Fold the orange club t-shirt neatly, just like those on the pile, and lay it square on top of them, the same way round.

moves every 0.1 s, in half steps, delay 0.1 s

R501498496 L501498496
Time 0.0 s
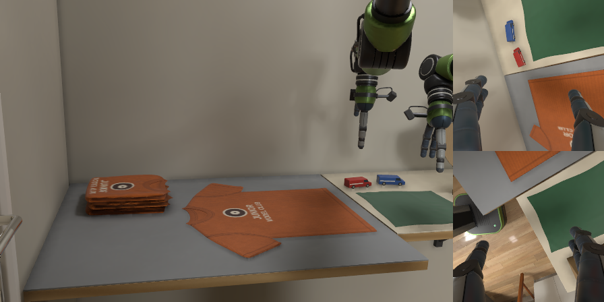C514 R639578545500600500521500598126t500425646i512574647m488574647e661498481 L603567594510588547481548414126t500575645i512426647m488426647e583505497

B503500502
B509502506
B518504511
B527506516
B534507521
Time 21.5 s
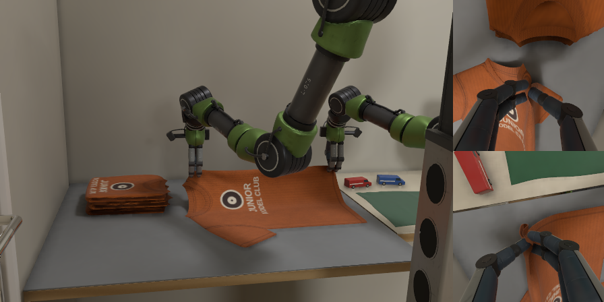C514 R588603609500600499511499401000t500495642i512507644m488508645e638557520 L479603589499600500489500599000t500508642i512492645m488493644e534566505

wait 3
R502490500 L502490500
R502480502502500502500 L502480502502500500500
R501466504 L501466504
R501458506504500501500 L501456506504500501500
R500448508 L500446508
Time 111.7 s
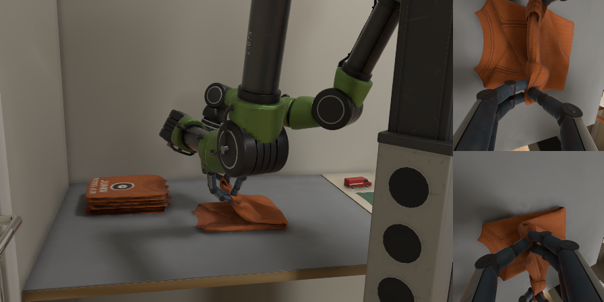C514 R500605578535593498593465511000t500494642i512507645m488509645e568543534 L505605541531593522593466516000t500507642i512491645m488491645e512549451

R468542493504498491500 L468542495498502490500
R472544494504500491500 L470542495498502490500
R474540494505500493500t500516491 L472540496498502490500
R476536495505500495500 L477536497498504492500
R483530496503498495500 L483530498499502494500
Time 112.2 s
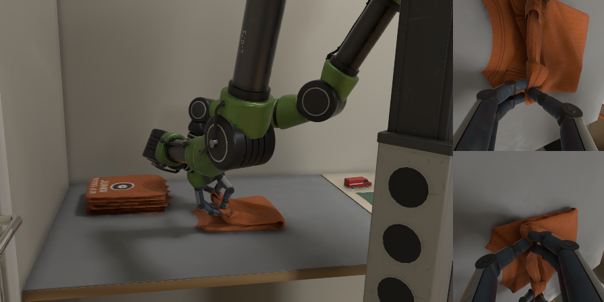C514 R494614577542591501590459511000t500494642i512507645m488509645e560539536 L498614540538591520590459515000t500507642i512491645m488491645e507548456

R489522496 L487522497499502496500
R493512497502500498500 L493514497
hold
hold
hold
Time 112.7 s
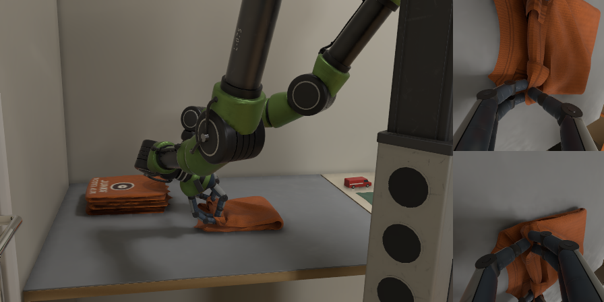C514 R491618576544590503589456510000t500494642i512507645m488508645e555536537 L496619540541589518589457514000t500507642i512491645m488491645e504546460

hold
hold
hold
R500500500 L502498498500500498500
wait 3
R502498498
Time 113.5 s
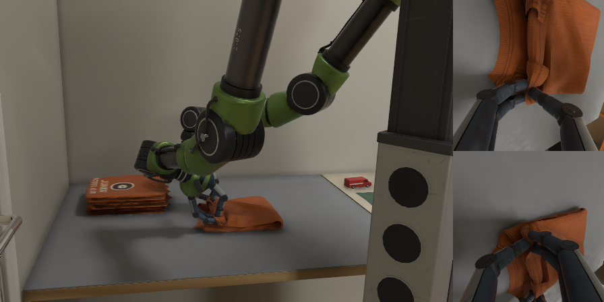C514 R491619576544590503589456510000t500494642i512507645m488508645e555536538 L496618540541589518589456514000t500507642i512491645m488491645e504546460

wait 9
R508488500498500502500 L508488500498500502500
R516478500499500504500 L515478501499500504500
R521472501499500506500 L521472501499500506500
R521472501 L521474501
R518478500 L519478502
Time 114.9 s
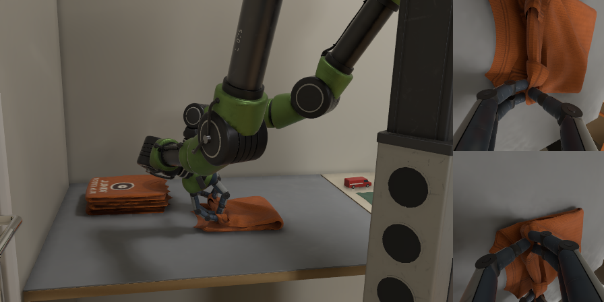C514 R492616577542591502590458511000t500494642i512507645m488508645e559538536 L497616540540590518589458514000t500507642i512491645m488491645e505547459

R516484500 L516484500500500502500
R515490501 L513490501
R513494501 L511494502
R513498501 L510498500500500498500
R510504500500500498500 L510504500
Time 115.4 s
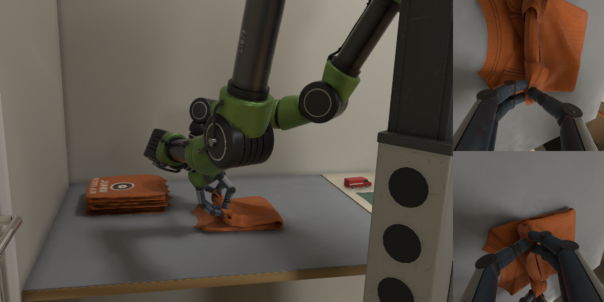C514 R496613577541591502590459511000t500494642i512507645m488508645e563540535 L500613540538591518590459514000t500507642i512491645m488491645e508548457

R508510500501500496500 L508510500501500496500
R504514499501500494500 L506514501501500494500
R502518500503500493500 L502518500501500494500
R500520500 L500520500501500494500
R498522498501500496500 L496522499501502494500
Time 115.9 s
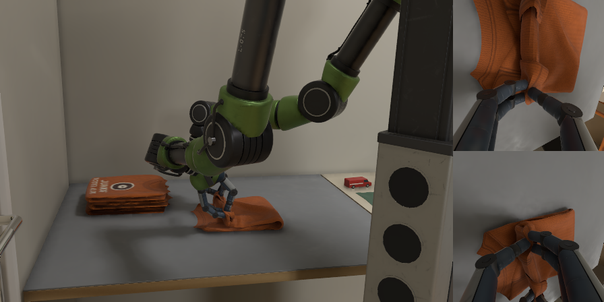C514 R497615577544590502589456510000t500494642i512507645m488508645e561539536 L502615541541589518589456514000t500507642i512491645m488491645e507547458

R496520499501500496500 L495522497499502494500
R496514499 L496514499
R498508498
L502502498
hold
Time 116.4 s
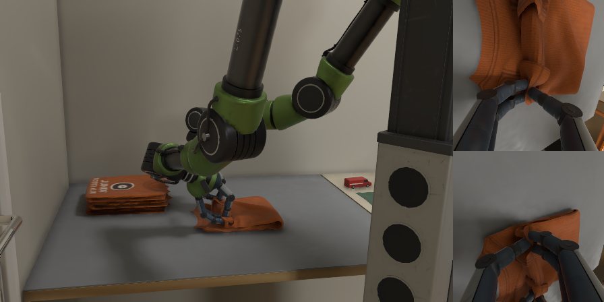C514 R496619577547588503588453510000t500494642i512507645m488508645e558537537 L501619541544588517587453514000t500507642i512491645m488491645e504546461

hold
hold
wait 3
R506492499 L506494499
R510486500498500502500 L510486498500500502500
R516478500499500504500 L516478498501498506500
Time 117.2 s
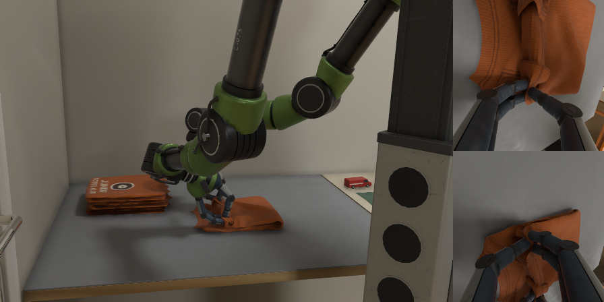C514 R496619577547588503588453510000t500494642i512507645m488508645e559538536 L501619540544588517587453514000t500507642i512491645m488491645e505546460

R521472501497500507500 L520472499500498508500
R527464500498500509500 L525464501500498510500
R529460502496500511500 L527460502500498510500
R531458501496500511500 L529458502500498510500
R531458501496500511500 L531458501500498510500
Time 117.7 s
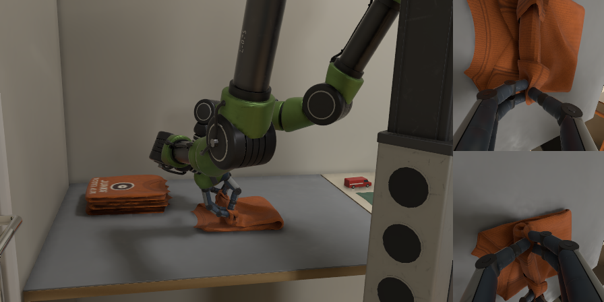C514 R500613578542591502590458511000t500494642i512507645m488508645e566542534 L505613541539590518590458515000t500507642i512491645m488491645e509548456

R531458503498500509500 L533458501502498510500
R531460503496500509500 L533460501502498510500
R533460503496502509500 L533460501502498510500
R533462503496502509500 L533460503502498510500
R533462503498500509500 L533462503502498510500
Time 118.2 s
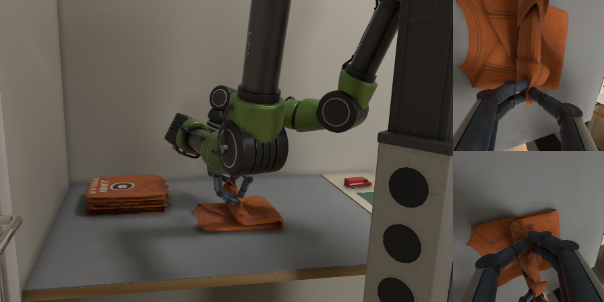C514 R506604578535594499593466511000t500494642i512507645m488508645e574545531 L511604541532593519592465516000t500507642i512491645m488491645e514549450

R535462502498500509500 L535462502502498510500
R535462502498500509500 L535464502502498510500
R538464504498500509500 L537464502502498510500
R540462503496500509500 L542462503502500510500
R546462504496500509500 L546460504502500510500
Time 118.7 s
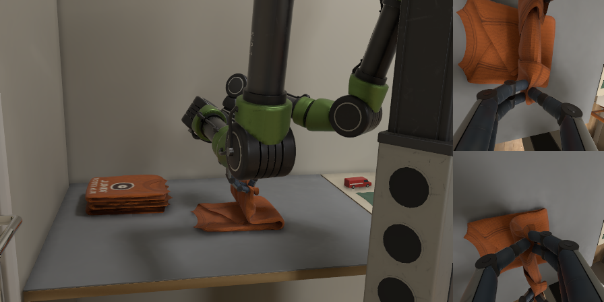C514 R513597579528596497595473512000t500494642i512507645m488508645e581547528 L518597542524595521595472517000t500507642i512491645m488491645e517550446

R548458505496500509500 L550458505502500510500
R552460504496500509500i500485493 L552460504502498510500
R552460504498500509500 L552460504502498510500
R552462504498500509500 L550462505502500510500
R546464506497500507500 L546464504502500510500
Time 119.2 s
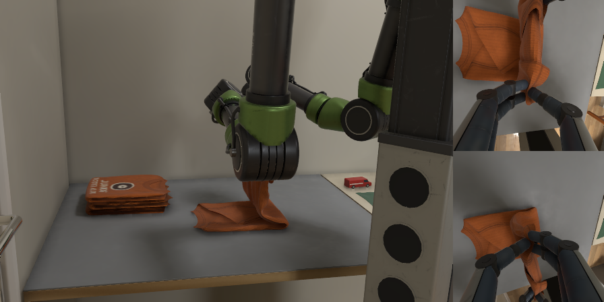C514 R524588580520598495597481512000t500494642i512507645m488508645e589549525 L529588543516596522596480517000t500507642i512491645m488491645e518550444

R542468505497500507500 L542468503502500508500
R533474503497500505500 L535474502501500506500
R527482502 L527482502501500504500
R516492500498500502500 L516492500
R506504499500500500500 L506504499
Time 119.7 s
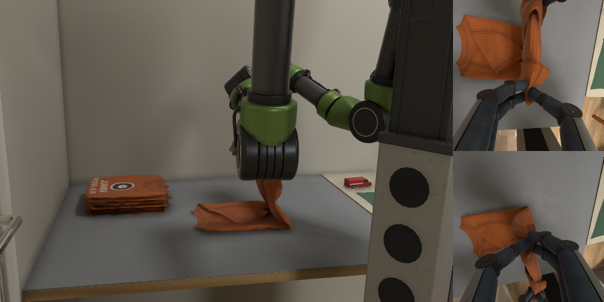C514 R532582581516598493598485513000t500494642i512507645m488508645e592550523 L537582544511597523597485517000t500507642i512491645m488491645e519550445

R495520497502500498500 L495522497500500498500
R487536497501500496500 L487538495499500496500
R481548496503500493500 L480548494499500494500
R478554495503500493500 L476552495500500492500
R476550493503500493500 L476550495500500492500
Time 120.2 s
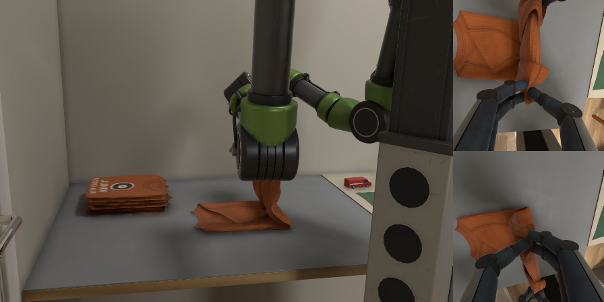C514 R530588581518598493598482513000t500494642i512507645m488508645e591549523 L535588544513597522597483517000t500507642i512491645m488491645e519550443

R474544494503500493500 L474544496500500492500
R472538494503500493500 L472540494500500492500
R470536495503500493500 L470536495500500492500
R466534493504500491500 L466534493500500492500
R464532494504500491500 L464532494500500492500
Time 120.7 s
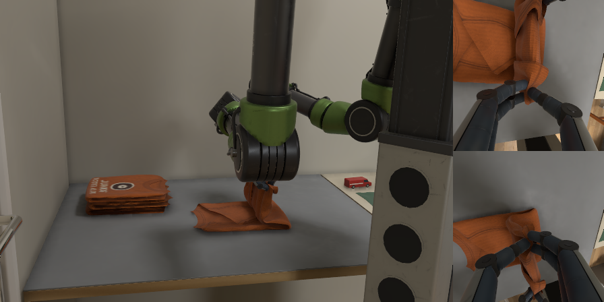C514 R525597581523597495597477512000t500494642i512507645m488508645e589549524 L530597544519596522596477517000t500507642i512491645m488491645e518550443

R461532492504500491500 L462532494500502490500
R459530493502500491500 L460532495498502490500
R459530493502500491500 L460532495498500490500
R459530493504500491500 L459530493498500490500
R462530494504500491500 L462530494500500490500
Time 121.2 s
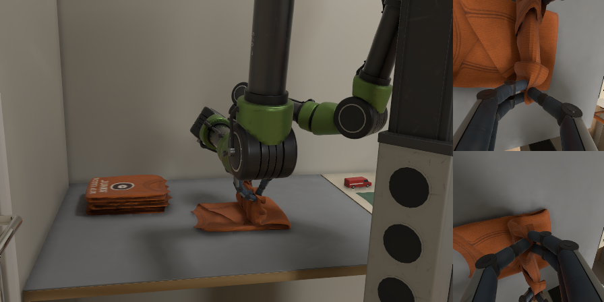C514 R517604580530595497595470512000t500494642i512507645m488508645e583548528 L522604543526594521594471517000t500507642i512491645m488491645e517550446

R461530492504500491500 L462530494500502490500
R462530494504500489500 L461530492499502488500
R461530492504498489500 L462530494497502488500
R462528494504498489500 L462530494497502488500
R461528492504498491500 L460528495497502488500
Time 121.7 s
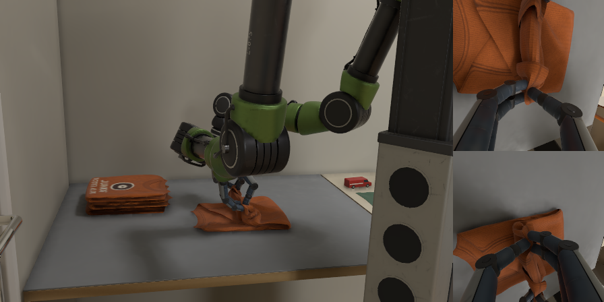C514 R507612579539592499591461511000t500494642i512507645m488508645e572544532 L513611542535592520591462516000t500507642i512491645m488491645e513549452

R459526493504500491500 L459526493497502488500
R459524493504500491500 L459524493498502490500
R462522494505500493500 L464522494498502492500
R466518495503500495500 L466520495498502492500
R472514496503498495500 L472516496
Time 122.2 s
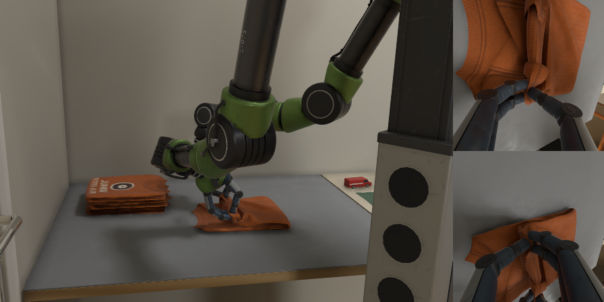C514 R499617578546589502588454510000t500494641i512507645m488508645e561539536 L504617541542589518588455516000t500507642i512491645m488491645e507547458

R478510495 L479510497
L487506497498500498500
hold
hold
hold
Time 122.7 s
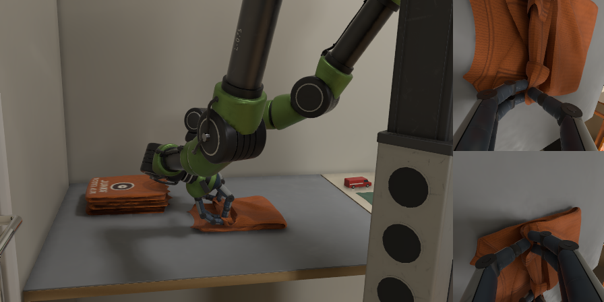C514 R495619577547588503587453511000t500494641i512507645m488508645e557537537 L500619540545588517587453516000t500507642i512491645m488491645e504546461

L502498500
hold
R498500498 L500498498
R493498497 L493498497
R489498498 L489498498
R487498497 L489500498
R489498498t500514493i500487494m500486493 L491500498t500485492i500513494m500514494
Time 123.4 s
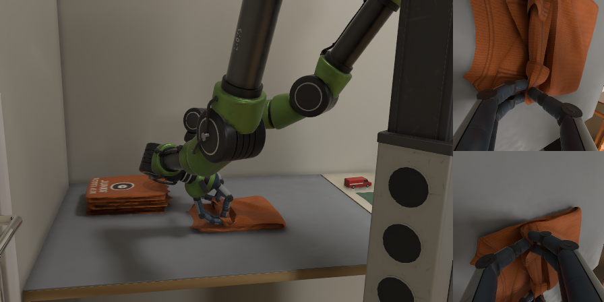C514 R494619577547588503587453511000t500494642i512507645m488508645e556536537 L499619540544588517587453516000t500507642i512491645m488491645e504546461

R491498498t500505498i500494497m500494497 L493498497t500494498i500506498m500507498
R496498499t500494503i500504501m500503501 L495496497t500505502i500497501m500498501
R498498498500502502500t500490504i500507502m500506501 L495496497500500502500t500508503i500494501m500495501
R498496498t500489504i500509502m500508501 Lt500510503i500493501m500493501
R498496498499500504500t500493502i500506501m500506501 L498496498t500507502i500495501m500495501
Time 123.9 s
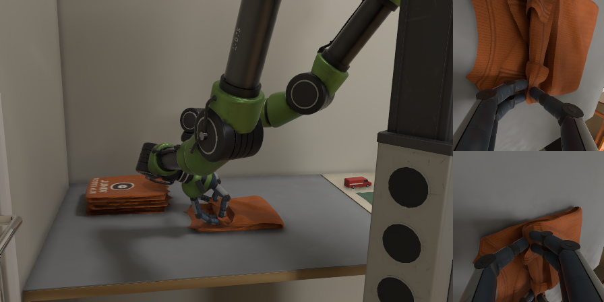C514 R492619577547588503588453510007t500487645i512512646m488512646e555535538 L497619540544588517587453516008t500513644i512488646m488488646e503546461

R497496497t500495500i500505500m500505500 L498496498501500504500t500505501i500496501m500496501
R497496497499500504500m500502500 L496496499499500504500t500502500
R495496497499500504500t500496500i500504500m500504500 L495496497499500504500t500504500i500495500m500495500
R495494497499500506500t500497500 L493496497499500506500
R493494497499500506500t500496500i500505500m500505500 L493496497499500506500t500505500i500495500m500495500
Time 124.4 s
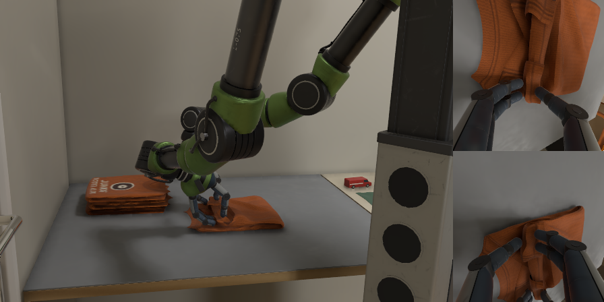C514 R491619576545589503589455511021t500480646i512518647m488518647e555536537 L496618540542589517588455516020t500519646i512482647m488482647e503546461

R493494497500500508500t500497500 L493496497498500509500
R493494497498500509500t500497500i500504500m500504500 L493494497498500509500t500503500i500497500m500497500
R493494497498500509500i500502500m500502500 L493494497498500509500i500498500m500498500
R495492497498500509500 L495492497498500509500
R496490499498500511500 L495490497498500511500
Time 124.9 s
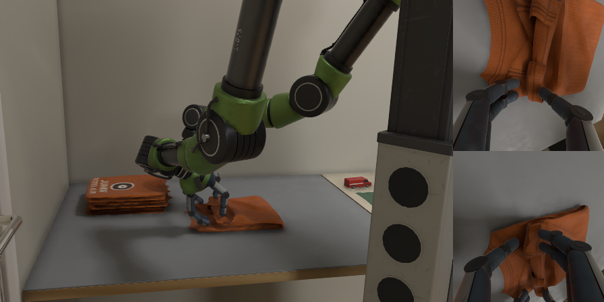C514 R489618576540592502591460511031t500476646i512524647m488524647e557537537 L494618539537592516590460517031t500525646i512477647m488477647e504546460

R496488499499500513500 L495486497499500513500
R495482497499500513500 L496482499499500513500
R497480497497500513500 L498480498497500513500
R500480498497500515500 L500480498497500515500
R502480500497500515500 L502480498497500515500
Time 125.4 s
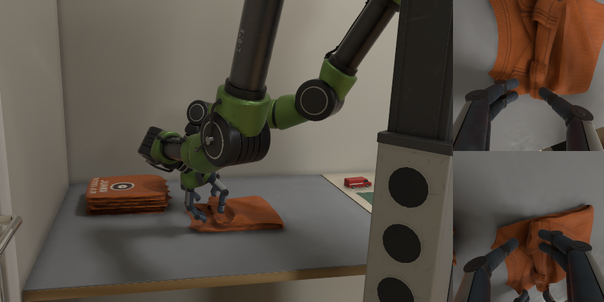C514 R488615576531595500595470512031t500475646i512524647m488524647e562540535 L493615539528595514594469517032t500525646i512476647m488476647e507547457

R504480501497500515500 L504480499497500515500
R508478500497500515500t500501500i500499500m500499500 L506478501497500515500t500499500i500501500m500501500
R510478500497500515500 L511478502497500515500
R515478501497500515500t500502499i500498499m500498499 L515478501497500515500t500497499i500502499m500502499
R519476502497500515500t500506498i500495499m500495499 L519476502497500515500t500493498i500505499m500505499
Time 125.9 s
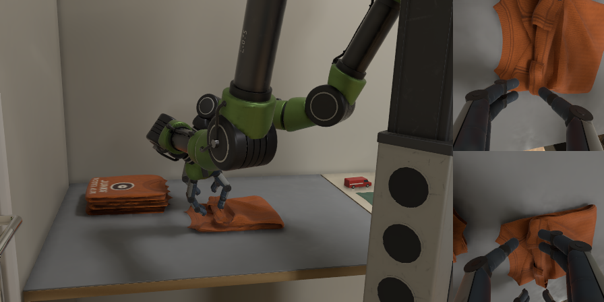C514 R488611576521598499597479512030t500476646i512523647m488523647e567542534 L493611539519598512596480517030t500524646i512477647m488477647e509548455

R523476503498500517500t500501500i500499500m500499500 L523476503498500517500t500498500i500501500m500501500
R527476502498500517500t500506498i500495499m500495499 L528476504498500517500t500494498i500505499m500505499
R523478503497500513500t500501501i500499501m500499501 L523480503497500515500t500500501i500501501m500501501
R516486500498500509500t500504499i500497499m500497499 L515486501t500497499i500503499m500503499
Rt500499502i500500501m500500501 Lt500502501i500499500m500499500
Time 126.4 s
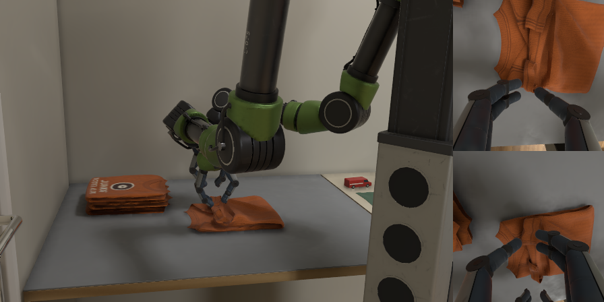C514 R492606577509600497599491512020t500481644i512519646m488519646e575546531 L497606540507599510598492518020t500518644i512481646m488481646e513549453

R502498500t500498501 Li500500501
Rt500498501 Li500499501m500499501
hold
hold
hold
